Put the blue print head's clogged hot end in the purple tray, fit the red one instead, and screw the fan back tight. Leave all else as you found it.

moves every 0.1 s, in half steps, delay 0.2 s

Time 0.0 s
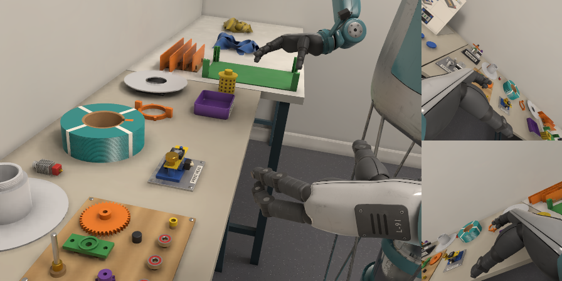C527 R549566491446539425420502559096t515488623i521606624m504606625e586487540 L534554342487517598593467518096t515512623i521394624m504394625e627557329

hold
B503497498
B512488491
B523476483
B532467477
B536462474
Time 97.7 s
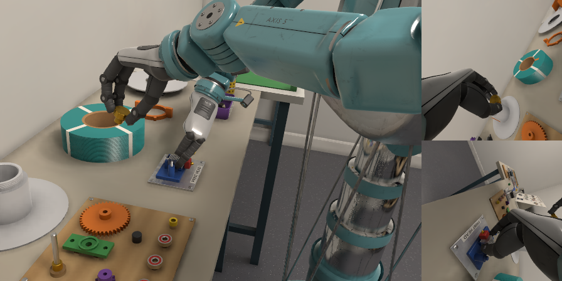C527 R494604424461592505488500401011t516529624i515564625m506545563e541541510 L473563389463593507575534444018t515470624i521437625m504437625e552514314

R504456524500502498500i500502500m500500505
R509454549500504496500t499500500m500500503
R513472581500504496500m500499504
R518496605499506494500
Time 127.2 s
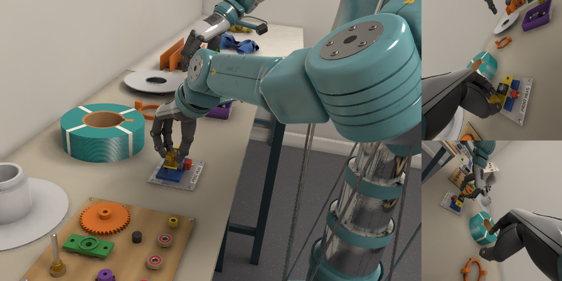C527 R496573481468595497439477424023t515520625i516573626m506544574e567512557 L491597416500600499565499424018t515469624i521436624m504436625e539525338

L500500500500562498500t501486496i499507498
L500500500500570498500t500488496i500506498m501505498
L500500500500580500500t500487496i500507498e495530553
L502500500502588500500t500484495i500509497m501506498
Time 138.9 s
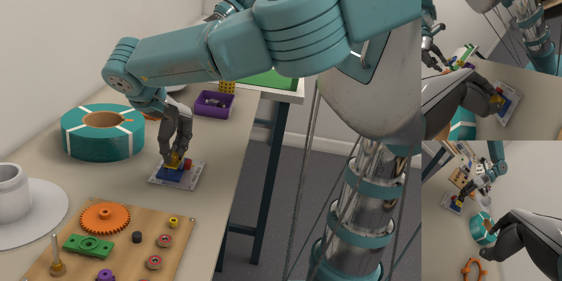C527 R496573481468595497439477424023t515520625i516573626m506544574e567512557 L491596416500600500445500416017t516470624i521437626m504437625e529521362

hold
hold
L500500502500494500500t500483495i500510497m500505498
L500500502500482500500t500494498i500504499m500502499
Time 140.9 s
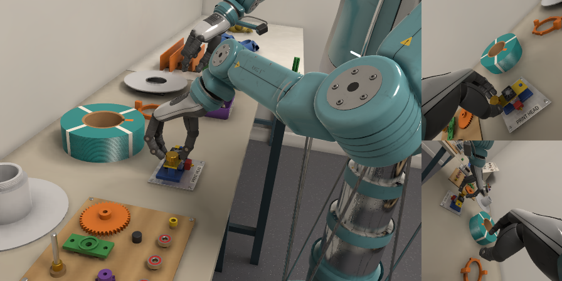C527 R496573481468595497439477424023t515520625i516573626m506544574e567512557 L490596417500600501600500491026t516474625i521433626m504433626e547539346

L500502500498402500500
L502502502498444500500
L504502500
hold
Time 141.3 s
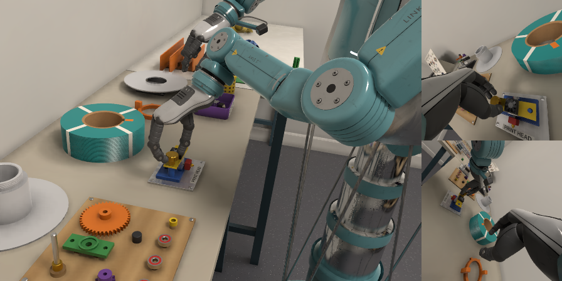C527 R496573481468595497439477424023t515520625i516573626m506544574e567512557 L490596417500600501580500560026t516474625i521433626m504433626e550545367

hold
L500502500498502498500t500498500i500503500m500503500
L498502500498504498500t500494500i500507500m500506500
L498500500500508500500
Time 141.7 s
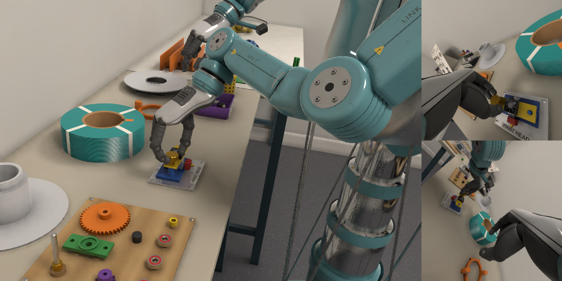C527 R496573481468595497439477424023t515520625i516573626m506544574e567512557 L490596417500600500578500562026t516474625i521433626m504433626e550545370

L500500500500518500500t499495499i500502499m500501499
L502502502500554500500t500492498i500506498m500503498
L502502502500590500500t501485495i500511496m500505497e495486406
L502502500502608500500t501480493i500515495m500508497
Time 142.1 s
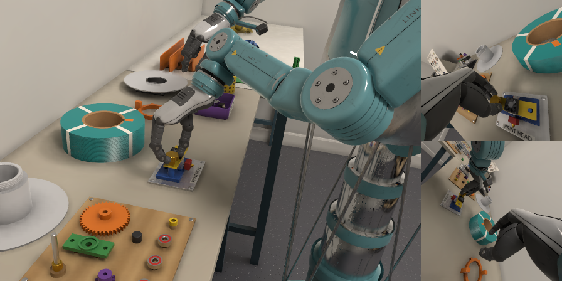C527 R496573481468595497439477424023t515520625i516573626m506544574e567512557 L490596417500600500585500553020t516471625i521436626m504436626e550545368

L502500500502614498500
L502500500500614500500i499513496e478446410
L504500500500612500500
L504500498502602498500
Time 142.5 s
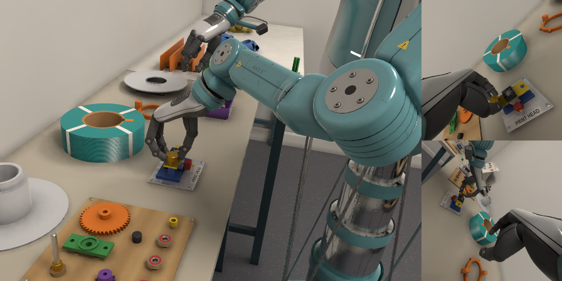C527 R496573481468595497439477424023t515520625i516573626m506544574e567512557 L491597417500600499595500469016t516469624i522438625m503437625e547537344

L502502498502592498500
L502500498502582498500
L500500498500574500500
L498500498500566500500
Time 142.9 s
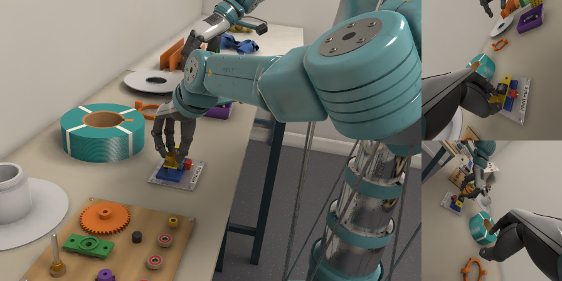C527 R496573481468595497439477424023t515520625i516573626m506544574e567512557 L491597416500600500554500416016t516469624i522438625m503437625e538523338

L498500498500566500500
L498500498500572498500
L498500498500582498500e491524559
L498500498500588500500
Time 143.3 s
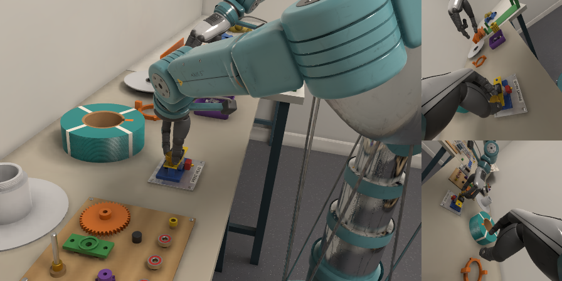C527 R496573481468595497439477424023t515520625i516573626m506544574e567512557 L491597416500600499514499401016t517469624i522438626m503437625e533519341

L498502500500592500500
L498500500500592500500
L498500500500564498500
L500500502500528498500t498482494
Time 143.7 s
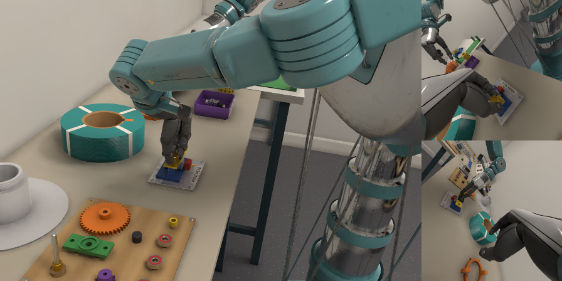C527 R496573481468595498439477424023t515520625i516573626m506544574e567512557 L491597416499600500453500412016t517469624i522438626m503438625e530522356

hold
hold
hold
L500500502498494500500t498489497i499508498m501504499
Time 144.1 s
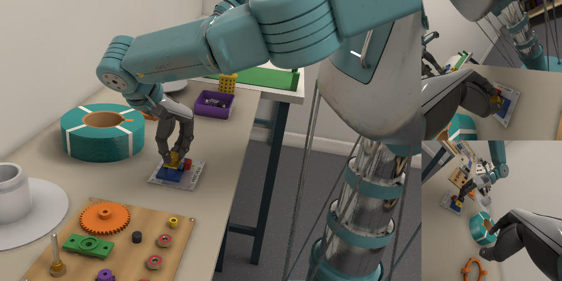C527 R496573481468595497439477424023t515520625i516573626m506544574e567512557 L491597416500600501436501423016t517469624i522438626m503438625e528520369

L500498502498482500500t500498500i500501500m500501500
L500500502498450500500t500501500i500499500m500499500
L500500502500418500500t500501500i500499500m500499500e522510392
L502500502500406500500t500501499i500498499m500498499
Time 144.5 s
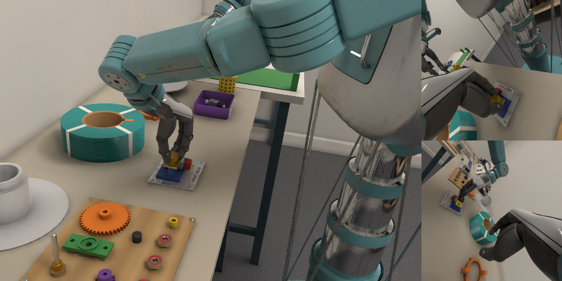C527 R496573481468595497439477424023t515520625i516573626m506544574e567512557 L491596416500600499444499417019t517471625i522437626m504437626e529520366

L502498500502410500500t500502500i500498500m500497500
L502498502502414500500t500502500i500498500
L502498502502422500500t500501500
L502498504502430500500e515502468
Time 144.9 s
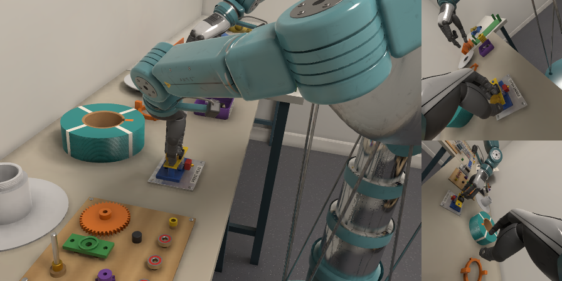C527 R496573481468595497439477424023t515520625i516573626m506544574e567512557 L491596416500600499505499400023t517472624i522434626m503434625e533521346

L502500504502434500500
L500502504502426500500i499499500
L498500502500416500500t499500500
L496500500500406500500
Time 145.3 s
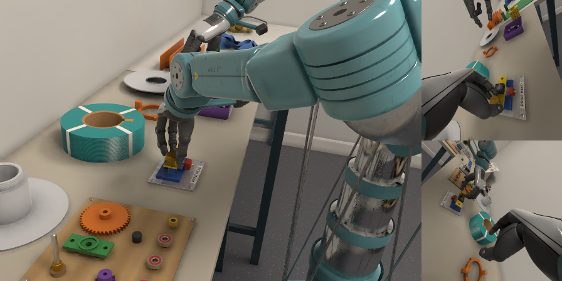C527 R496573481468595497439477424023t515520625i516573626m506544574e567512557 L491596416500600499553499415025t517473624i522433626m503434625e537522338

L494500501500396502500
L496500500498388502500
L496500500498386500500t499500500e522552588
L498500498498384500500
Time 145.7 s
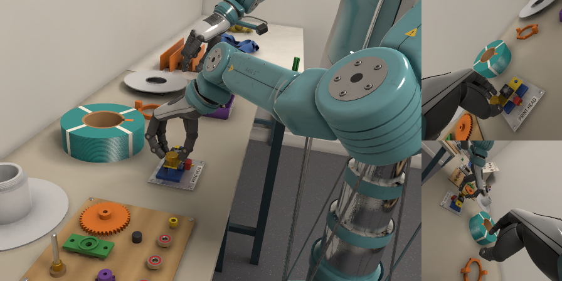C527 R496573481468595497439477424023t515520625i516573626m506544574e567512557 L491596417501600501595500469025t516473624i521433626m503433625e546536342

L498500498498384500500
L502502500498398500500e502512606
L504502500498440500500
Lm501499500
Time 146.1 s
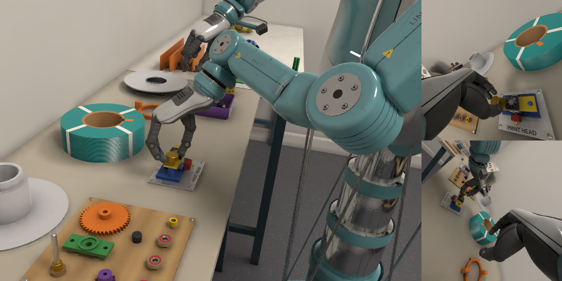C527 R496573481468595497439477424023t515520625i516573626m506544574e567512557 L490596417500600501587499548025t515473624i521433626m503433625e550545362

hold
hold
L500502502t500499500i500503500m500501500
L498502502500504498500t500495500i500507500m500505500
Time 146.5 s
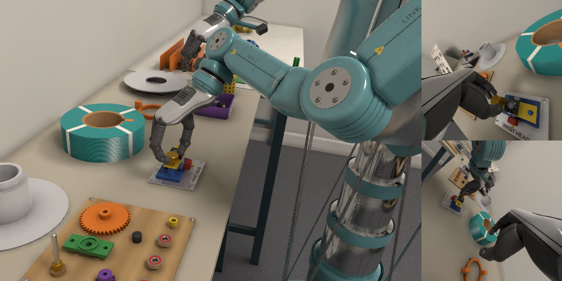C527 R496573481468595497439477424023t515520625i516573626m506544574e567512557 L490596416500600500578500563026t515473624i521433626m504433625e550545370

L498502500500508500500
L500502500500518500500t500496500i500502499m500505500
L502502500500554500500t500496499i500505498m500501499
L502502500500590500500t500489497i499510497m500503498
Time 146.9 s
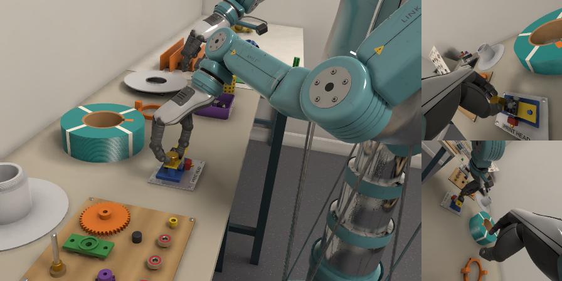C527 R496573481468595497439477424023t515520625i516573626m506544574e567512557 L490596417500600500582500557020t516471625i521436626m504436626e550545368

L502502500500610500500t501482494i499514496m500505497e490474392
L504500500500614500500t501481493i499514495m500506497
L504500498500614498500t501481493i499514495m500506498
L502502498500612498500e465434429
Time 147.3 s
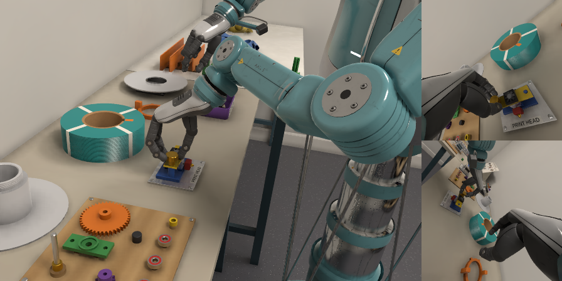C527 R496573481468595497439477424023t515520625i516573626m506544574e567512557 L491597417500600500600500499017t516469624i521438626m504437625e549543354

L502500498502602498500t500482494
L502500498502590498500
L502500498502582500500
L500500498502574500500
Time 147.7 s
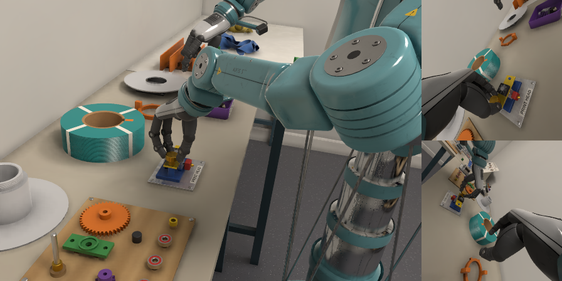C527 R496573481468595497439477424023t515520625i516573626m506544574e567512557 L491597417500600499571499430017t516469624i521438625m503437625e543530339

L498500496500568500500
L496500498498568500500
L496500498498574500500
L498500498500582498500
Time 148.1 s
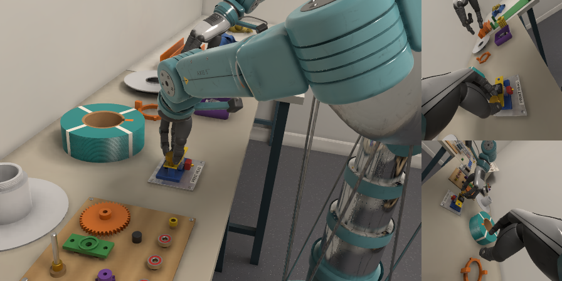C527 R496573481468595497439477424023t515520625i516573626m506544574e567512557 L491597416500600500526500403017t516469624i521438625m503437625e534519339

L498500498500588498500
L496500498500592500500
L496500500500590500500
L498500500500562500500
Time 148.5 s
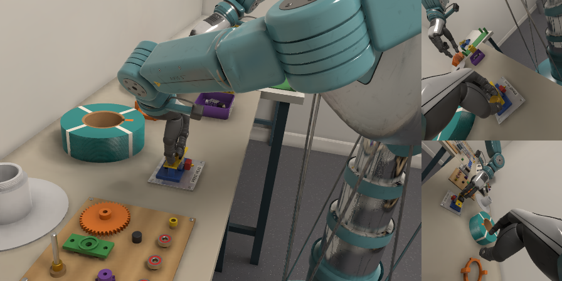C527 R496573481468595498439477424023t515520625i516573626m506544574e567512557 L491597416500600499467499406017t516469624i521438625m503437625e531521351

hold
hold
hold
hold
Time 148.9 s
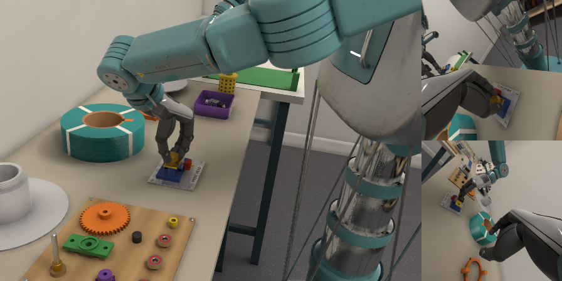C527 R496573481468595497439477424023t515520625i516573626m506544574e567512557 L491597416500600500436500423017t517469624i521438625m503437625e528520368

L498498502500494498500t499490497i500508498m501503499
L498498502500484500500t500499500i500501500m500501500
L498500502498450500500t500501500i500499500m500499500e507504427
L500500502498418500500t500501500i499499500m500498500
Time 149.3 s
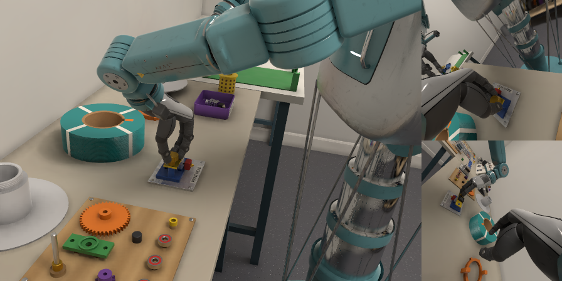C527 R496573481468595497439477424023t515520625i516573626m506544574e567512557 L491597416500600500438500421017t517470624i521438626m504437625e528520367

L502498502500406500500t500501500i499499500m500497500
L502498502502410500500t500502500i500499500e522492416
L502498502502416500500i500499499
L500498502502426500500
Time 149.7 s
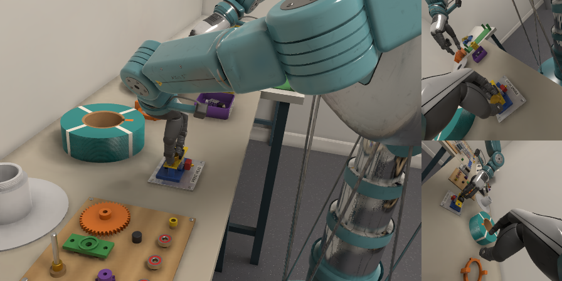C527 R496573481468595497439477424023t515520625i516573626m506544574e567512557 L491596416499600499489499401022t517472624i521435626m504434625e531521350

L502500502502434500500t500499500e511496469
L502500502502436500500
L502500504502432500500i500499500
L500500504500424500500t499500500
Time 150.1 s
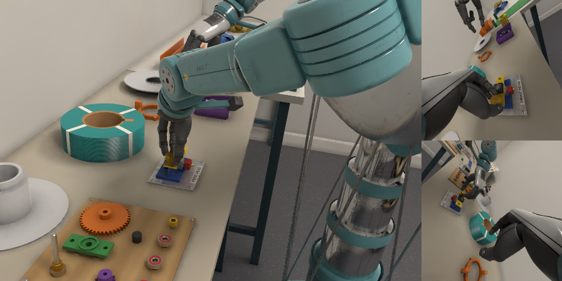C527 R496573481468595497439477424023t515520625i516573626m506544574e567512557 L491596416500600499540499408024t516473624i521434625m504434625e534518339

L496500502500414500500t499501500
L494500501500402502500
L496500500500392502500e535568555
L496498498498386502500
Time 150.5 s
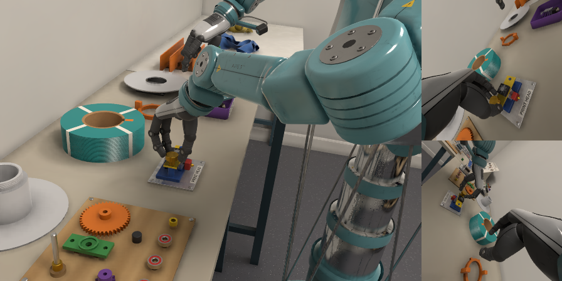C527 R496573481468595497439477424023t515520625i516573626m506544574e567512557 L491596417501600500583499444024t516472624i521433625m504433625e541528339

L496498500498384500500
L498502500498384500500m500499500e510536610
L500502500498388500500
L502500500498422500500
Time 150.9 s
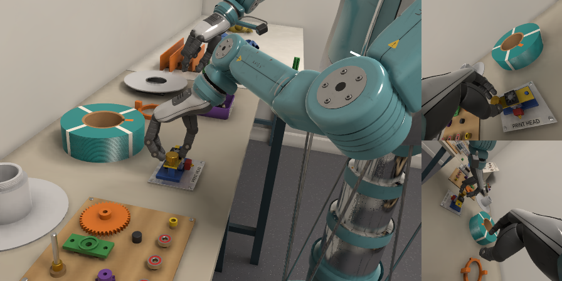C527 R496573481468595497439477424023t515520625i516573626m506544574e567512557 L490596417500600501597499522025t516473624i521433625m504433625e547541353

hold
hold
hold
hold
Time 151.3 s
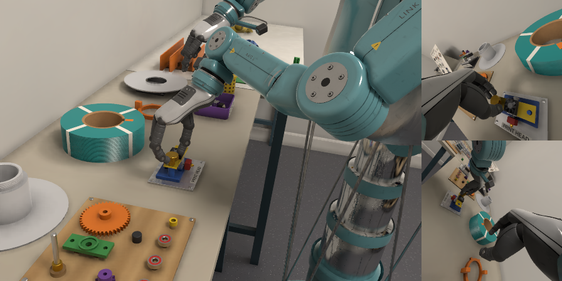C527 R496573481468595497439477424023t515520625i516573626m506544574e567512557 L490596417500600500578500562025t516473624i521433625m504432625e548544369

Lt499496500i500504500m501505500
L498502500500504500500
L500502500500508500500t500496500i500505500m500505500
L500502500500518500500i500502499m500501499
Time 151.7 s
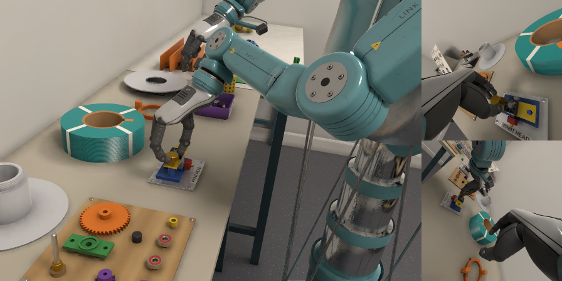C527 R496573481468595497439477424023t515520625i516573626m506544574e567512557 L490596417500600500579500562022t515471624i521434625m504435626e548544369

L500502500500552500500t501490497i500506498m500503498
L502502500500590500500t501483495i500510497m500505498e494482408
L502502500500608500500t501481494i499511497m500506498
L502502498500614498500m500507498
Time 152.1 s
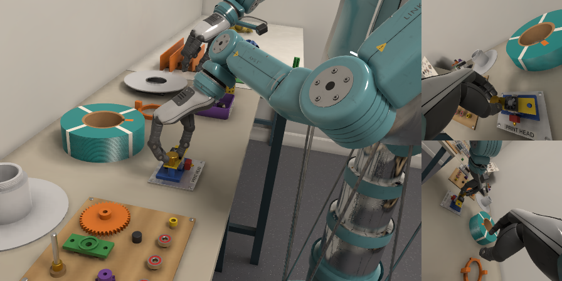C527 R496573481468595497439477424023t515520625i516573626m506544574e567512557 L490596417500600500596500529017t516469624i521437625m504436625e548542359

L502502498500614498500e478446412
L502502498502612498500t500482494
L502502498502602500500
L502502498502590500500
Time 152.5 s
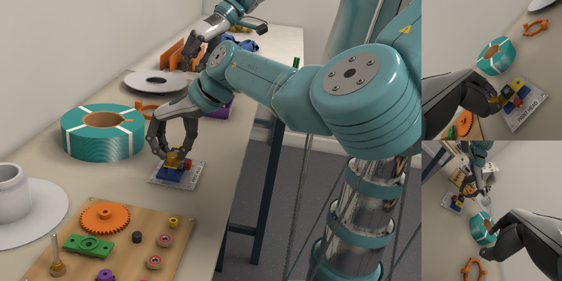C527 R496573481468595497439477424023t515520625i516573626m506544574e567512557 L491596417500600499587499450017t516469624i520437625m503437625e543532341

L500502498500580498500
L500502498500570498500
L498502498500562500500
L498502498500558500500
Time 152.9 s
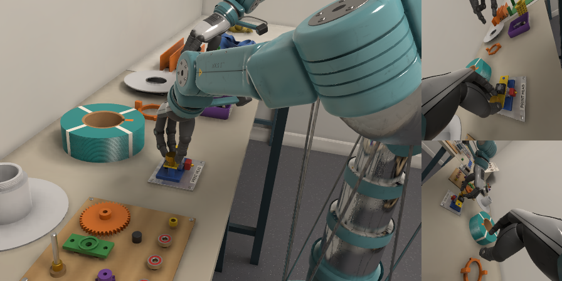C527 R496573481468595497439477424023t515520625i516573626m506544574e567512557 L491596416500600499549499413017t516469624i520437625m503437625e536521338

L496502498500564500500
L496502498500578500500e501538552
L496502498500588500500t498482494i500511497
L498502498500592498500
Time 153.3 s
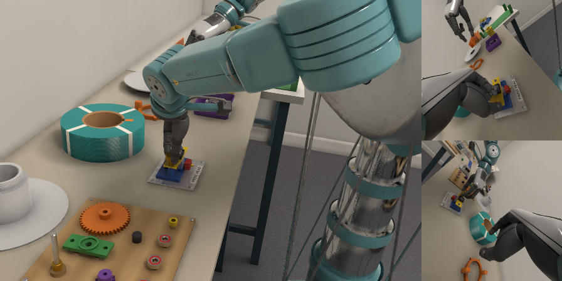C527 R496573481468595497439477424023t515520625i516573626m506544574e567512557 L491596416500600499506499400016t517469624i521437625m503437625e532518342

L498502500500592498500
L498502500500574500500
L498500502500540500500
hold
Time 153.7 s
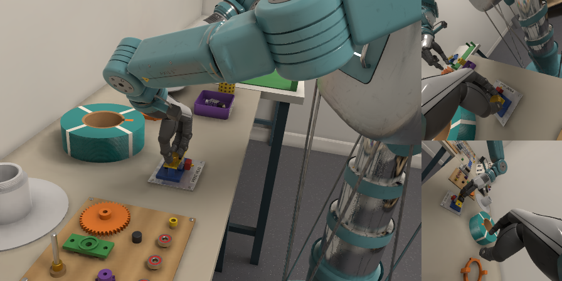C527 R496573481468595498439477424023t515520625i516573626m506544574e567512556 L491596416500600500444500417016t517469624i521437625m503437625e529521360

Lt496482494i499511496m501506498
hold
L500500500500500500500
hold
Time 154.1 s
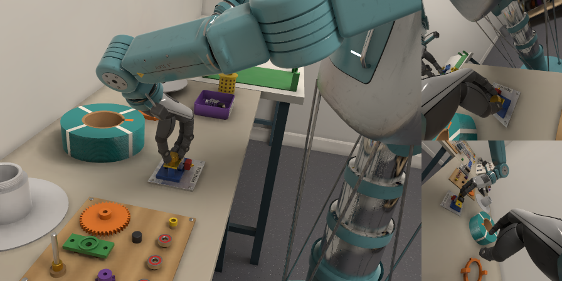C527 R496573481468595497439477424023t515520625i516573626m506544574e567512556 L491596415500600501436500423016t516469624i521437625m504437625e528520368

hold
L498500502
Lt498484495i499510497
L498500504498496500500t499493498i500505499m500503499
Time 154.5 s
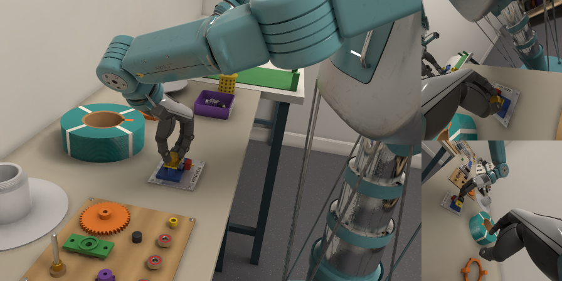C527 R496573481468595497439477424023t515520625i516573626m506544574e567512557 L491596415500600501436501423017t515469624i521437625m504436626e528520368

L498500504498490500500t500501500i500499500m500499500
L498502504498460500500t500501500
L498502504498424500500t500501500i500498500m500498500
L500500500500408500500t499501500i500499500m500497500e528510389
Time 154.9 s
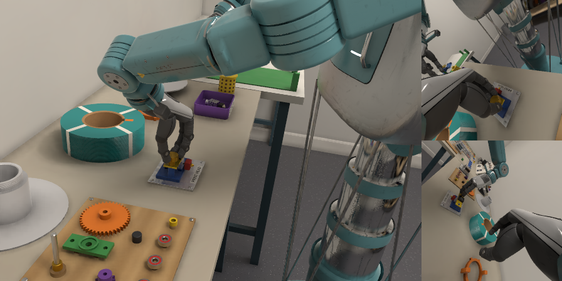C527 R496573481468595497439477424023t515520625i516573626m506544574e567512557 L491596416499600500441500419020t516470624i522436625m504436626e528520367

L502498500502410500500t500501500i500498500
L502498502502414500500
L502500502502420500500
L500498502502426500500
